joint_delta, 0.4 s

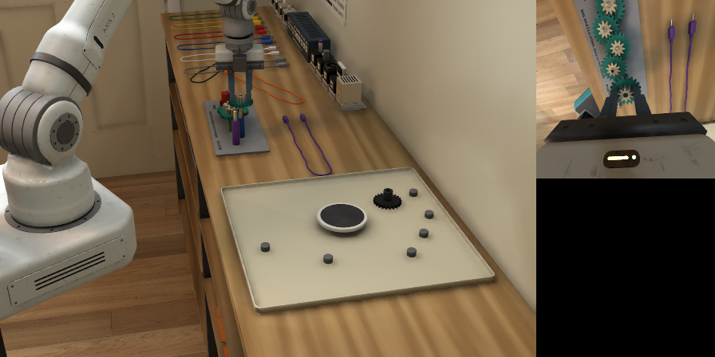R joints -20 46 84 0 50 146, 644 214 119, 0 1 -100, 80 -60 0, 27. Torso joints 580. Base. Camera -367 -1116 837, 55 67 -49, 77 -64 -1

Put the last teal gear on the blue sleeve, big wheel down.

R499502503500495498492 B500500500
